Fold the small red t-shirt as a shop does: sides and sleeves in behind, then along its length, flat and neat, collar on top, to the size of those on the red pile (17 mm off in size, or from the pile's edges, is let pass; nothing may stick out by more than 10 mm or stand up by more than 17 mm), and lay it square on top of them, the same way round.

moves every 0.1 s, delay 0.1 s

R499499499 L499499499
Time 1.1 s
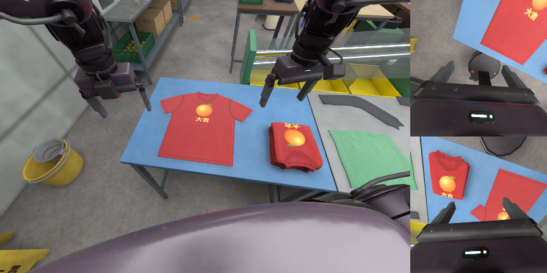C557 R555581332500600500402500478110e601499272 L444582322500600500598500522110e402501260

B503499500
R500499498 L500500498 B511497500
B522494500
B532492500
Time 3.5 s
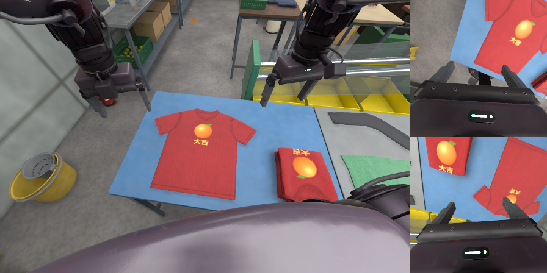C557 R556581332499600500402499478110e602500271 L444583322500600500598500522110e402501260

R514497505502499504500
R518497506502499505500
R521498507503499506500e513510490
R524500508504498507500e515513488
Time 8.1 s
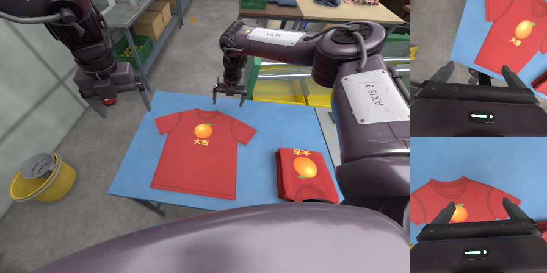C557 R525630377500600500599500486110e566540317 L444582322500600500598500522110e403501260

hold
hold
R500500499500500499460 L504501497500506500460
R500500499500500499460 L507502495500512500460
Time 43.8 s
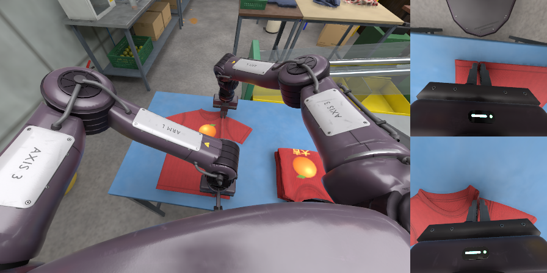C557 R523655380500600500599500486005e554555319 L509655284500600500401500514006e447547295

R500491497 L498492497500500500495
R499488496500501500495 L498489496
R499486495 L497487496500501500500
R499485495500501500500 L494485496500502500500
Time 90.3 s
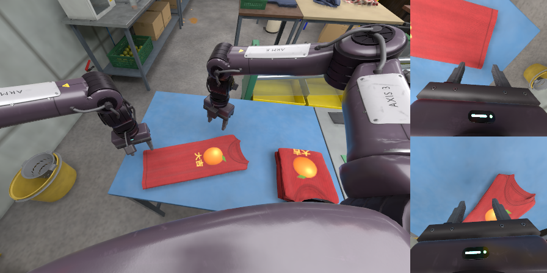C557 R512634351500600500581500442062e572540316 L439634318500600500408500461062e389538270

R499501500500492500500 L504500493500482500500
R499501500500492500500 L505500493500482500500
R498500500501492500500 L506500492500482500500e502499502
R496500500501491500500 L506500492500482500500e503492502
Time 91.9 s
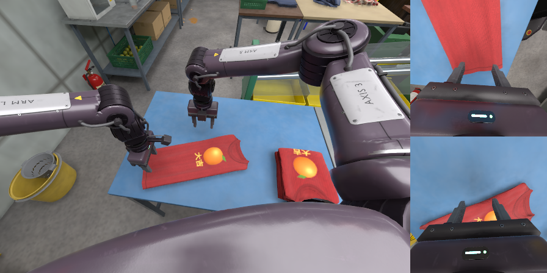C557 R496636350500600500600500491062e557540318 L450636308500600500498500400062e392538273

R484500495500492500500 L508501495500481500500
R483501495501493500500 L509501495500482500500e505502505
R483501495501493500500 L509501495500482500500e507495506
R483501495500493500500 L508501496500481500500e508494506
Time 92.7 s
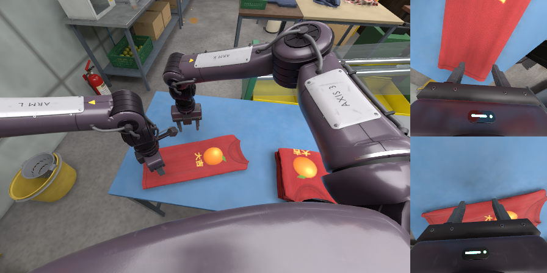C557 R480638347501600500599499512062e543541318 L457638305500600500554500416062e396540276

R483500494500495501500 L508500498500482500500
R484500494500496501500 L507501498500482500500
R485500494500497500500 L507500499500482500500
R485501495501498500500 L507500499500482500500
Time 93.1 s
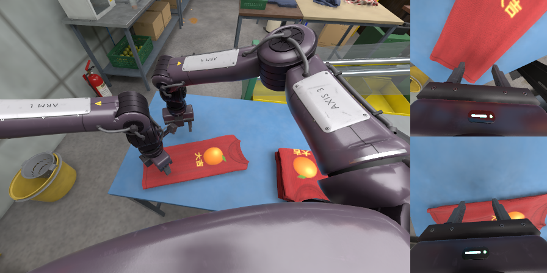C557 R472638344500600500598500519062e536541316 L460638304500600500575500434062e397542278

R486501495501498500500 L506501499500482500500e508498505
R487500494 L506500500500482500500e509490505
R488500494e484501495 L506500500500482500500e506494504
R488500494 L505500500500482500500
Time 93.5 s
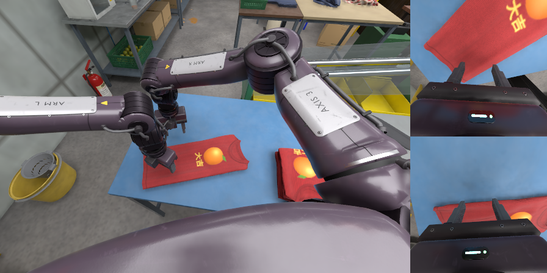C557 R466638342500600500598500521062e530542315 L463638305500600500591500458062e400540280

R489500495 L505500500500482500500
R490500495 L505500499500483501500
R492500495 L504500499500483501500
R494500495 L504500499500483500500
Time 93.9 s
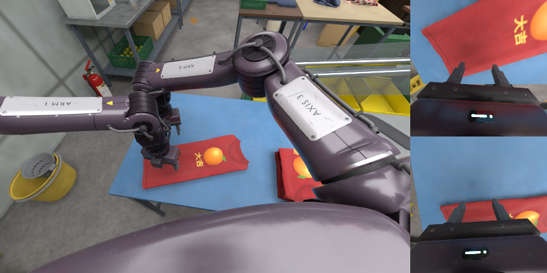C557 R461639341500600500598500521062e525543313 L464639305500600500599500484062e401542281

R495499496 L504500499500483500500
R496499496 L503500500501483500500
R497500496 L502499499501484500500e500501500
R499500497 L504499498500486500500e497519500
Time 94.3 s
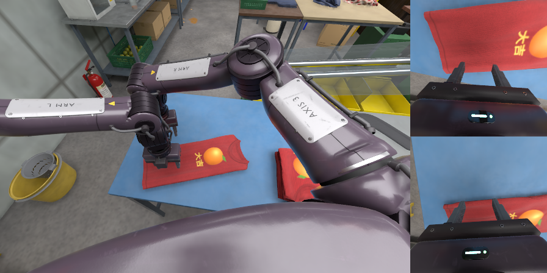C557 R459639339500600500598500521062e523543312 L465639305500600500599500510062e401544281

R500499497 L503499499500489500500e494541496
Re499504500 L499500499
hold
L501499500500500500500
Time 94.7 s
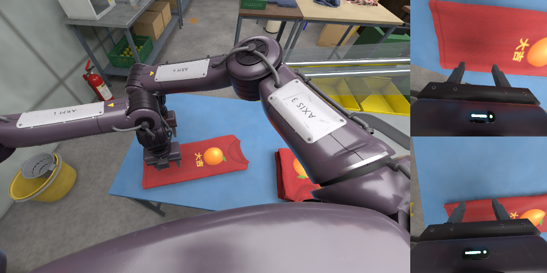C557 R458639339500600500598500521062e524544312 L465639304500600500598500520062e399554280

hold
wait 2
R501499499
R502499499 L502500499
hold
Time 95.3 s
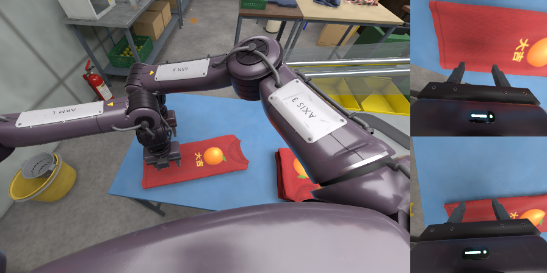C557 R458639339500600500598500521062e524544313 L466639305500600500598500520062e399554280

R502499500
L501499499
hold
hold
Re500507501
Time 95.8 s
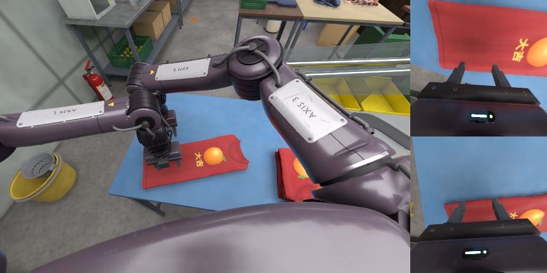C557 R458639339500600500598500521062e524544313 L466639305500600500598500520062e399554280

Re501514502
Re500517502
Re501517500 Le501504500
hold
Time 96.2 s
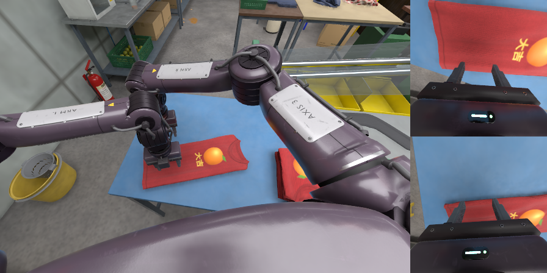C557 R458639339500600500598500521062e525551313 L466639305500600500598500520062e399555280

hold
hold
hold
B500499500
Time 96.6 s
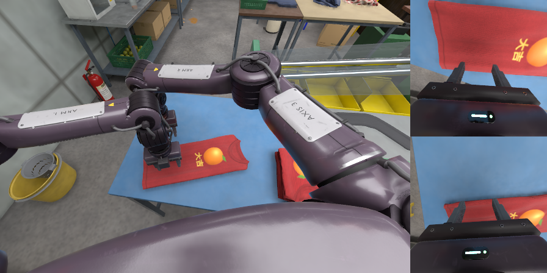C557 R459639339500600500598500521062e525551313 L466639305500600500598500520062e399555280

B497491500
B491477500
B486464500
B483457499
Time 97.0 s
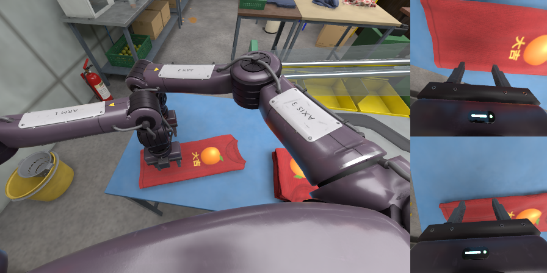C557 R460639339501600500598499521062e528550313 L467639304501600500598499520062e403555280

B484458499
B487467499
B493482500
hold
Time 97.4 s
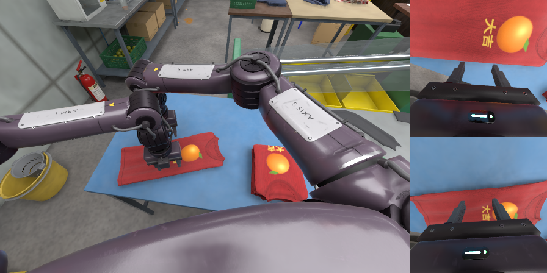C557 R457639339499600500598501521062e522551314 L464639305499600500598501520062e396555280

hold
hold
hold
R506497498500500501500
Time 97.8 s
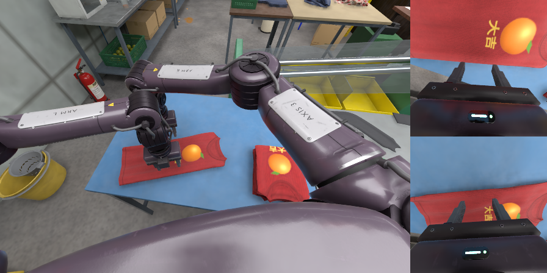C557 R459639339501600500598499521062e526551313 L466639305501600500598499520062e401555280

R504498498
hold
hold
hold
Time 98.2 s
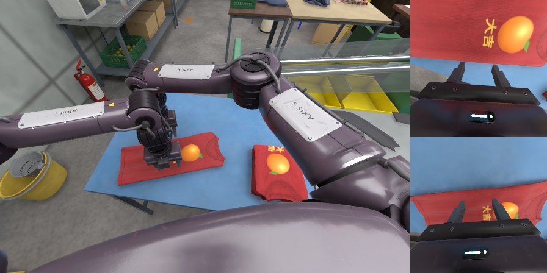C557 R458639339500600500598500521062e525551313 L466639305500600500598500520062e399555280

hold
R502500499 L501501499
R502502499e497500499 L502503499e501497501
R501506499e496499498 L501506499e503495502
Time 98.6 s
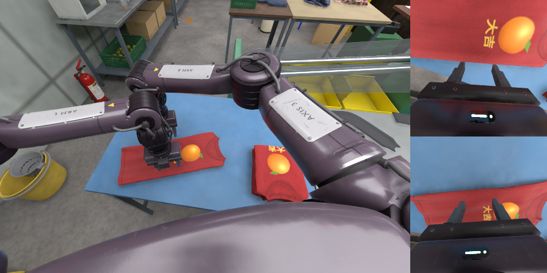C557 R458640339500600500598500521062e525550313 L466640305500600500598500520062e399555280

R501508499e495500498 L501508500e502497502
R501511499e495500498 L501511500e504496502
R501513499e494501497 L501513500e504496503
R501514499e494505497 L500514500e503500502
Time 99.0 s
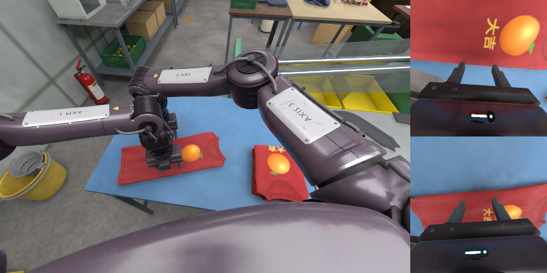C557 R458645339500600500598500521062e523550313 L466645305500600500598500520062e401553281

R501514499 L500515499
R502514499 L501514499500501500500
R502514499 L501513500
R502512499 L501512500
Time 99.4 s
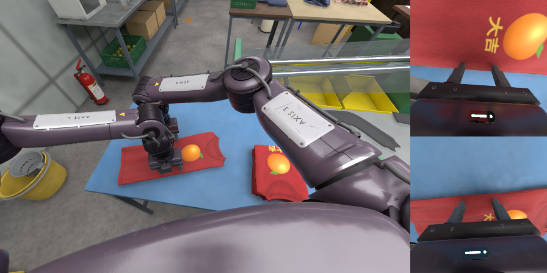C557 R458651339500600500598500521062e522553312 L466651305500600500598500519062e402556282

R501509499 L501510499
R501506499 L501507499
R501503499 L501504499
R501502499
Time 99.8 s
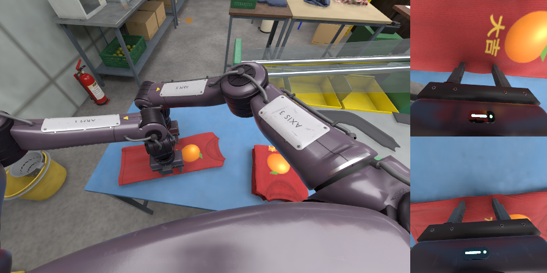C557 R458654339500600500598500521062e521555312 L466654306500600500598500519062e402557282

hold
L501503499500500500500
hold
R501502499500500500497 L500503499500500500496
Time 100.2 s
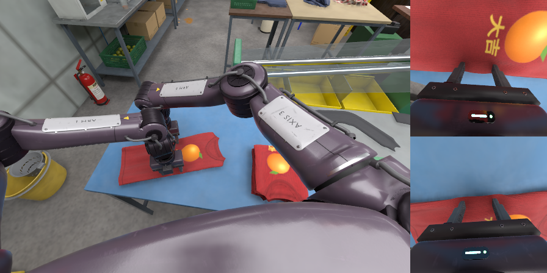C557 R458654339500600500598500521062e521555312 L466654306500600500598500519062e402557282

hold
hold
L501503499
R501502499500500500497
hold
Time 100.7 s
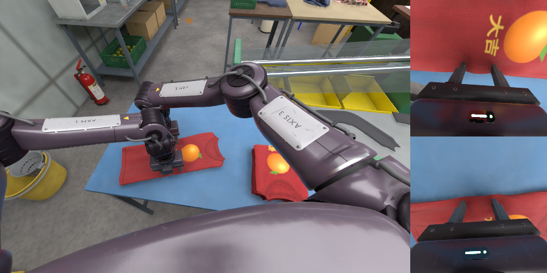C557 R458654339500600500598500521056e521555312 L466654306500600501598500519058e402557282

R502502499499500500497 L500503499499500500496
hold
R501502499500500500500
hold
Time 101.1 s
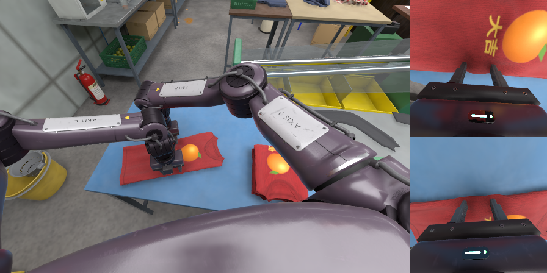C557 R458654339500600500598500521053e521556312 L466654306500600500598500519054e402557282

R502502499500500500497 L500503499500500500496
hold
L500503498500500500497
hold
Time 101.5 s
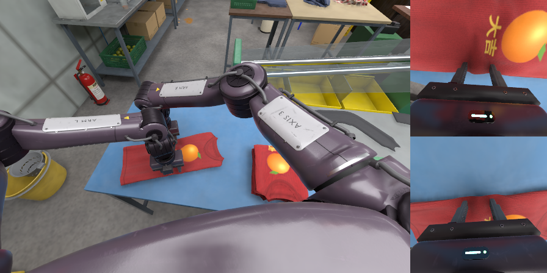C557 R458654339500600500598500521050e521556312 L466654306500600501598500519048e402557282

R501502499500500500496 L501503498499500500497
hold
hold
hold
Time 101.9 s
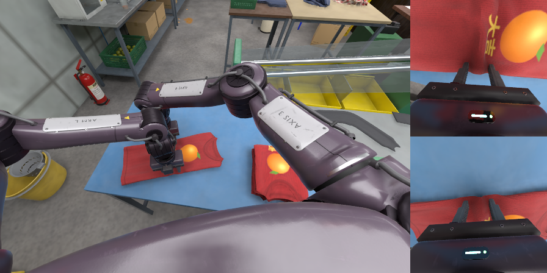C557 R458654339500600500598500521046e521556312 L466654306499600500598500519045e403557282

R502502499500500500496 L500503498500500499497
hold
hold
hold
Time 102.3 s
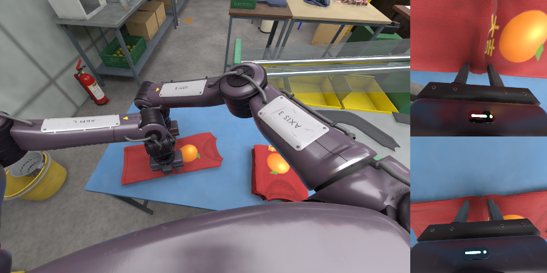C557 R458654339500600500598500521042e521555312 L466654306500600501598500519042e402557282

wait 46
R501502499500500500496 L500503498499500500496
hold
hold
hold
hold
L501503498500500500497
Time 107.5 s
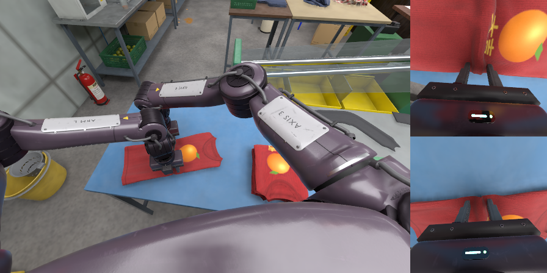C557 R458654339500600500598500521039e521555312 L466654306500600500598500519038e402557282

hold
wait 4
L501503498499500500503
hold
hold
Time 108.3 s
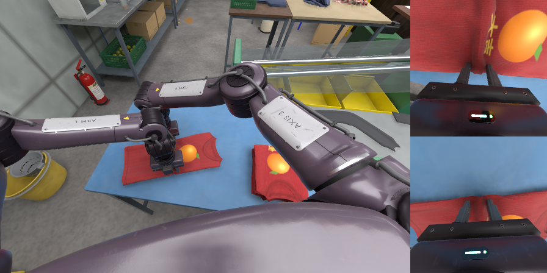C557 R458654339500600500598500521039e521555312 L466654306500600501598500519036e402557282

hold
hold
L500503498499500500497
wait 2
L500503498500500500496
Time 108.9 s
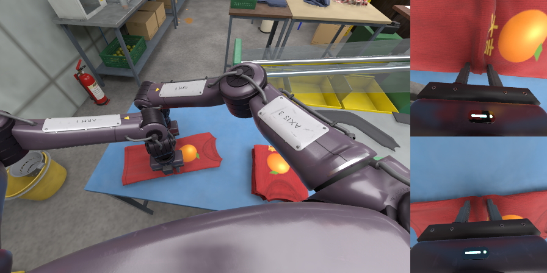C557 R458654339500600500598500521039e521555312 L466654306500600500598500519036e402557282

hold
L500503498499500500503
hold
hold
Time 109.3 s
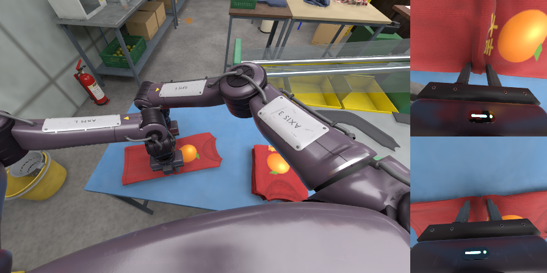C557 R458654339500600500598500521039e521555312 L466654306500600500598500519035e402557282

R502502499
hold
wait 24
R502502499500500500496 L501503498500500500496
hold
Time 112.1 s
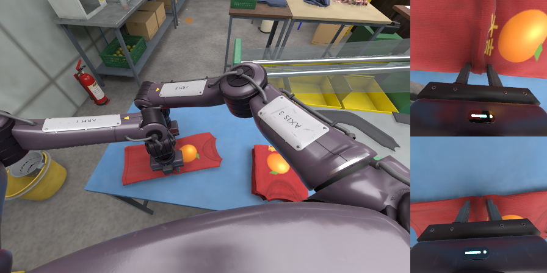C557 R458654339500600500598500521039e521555312 L466654306500600500598500519038e402557282

hold
hold
hold
hold
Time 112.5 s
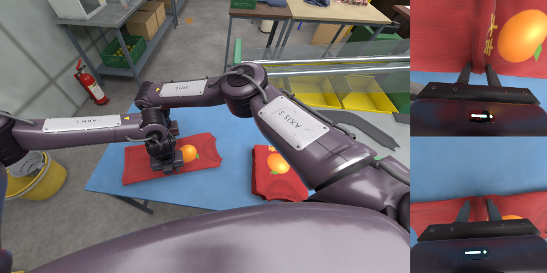C557 R458654339500600500598500521035e521555312 L466654306500600501598500519034e402557282

R501502499500500500497
hold
R502502499499500500497 L500503498499500500496
hold
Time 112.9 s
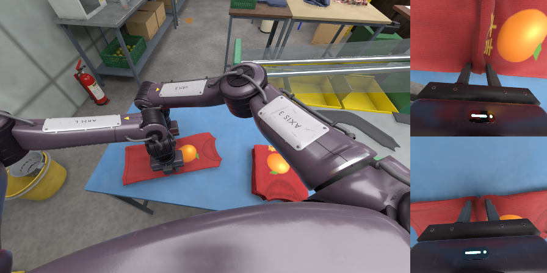C557 R458654339500600500598500521029e521556312 L466654306499600501598500519030e402557282

R501502499500500500500
hold
R502502499500500500497 L500503498500500500496
hold
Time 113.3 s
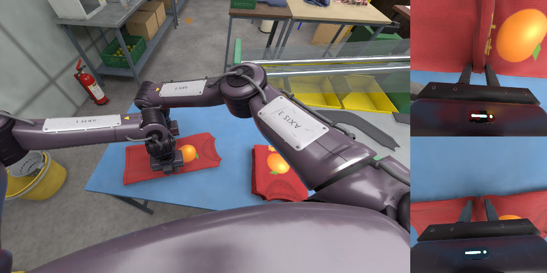C557 R458654339500600500598500521026e521556312 L466654306499600501598500519027e402557282

L500503498499500500497
hold
R501502499500500500496 L501503499499500500497
hold
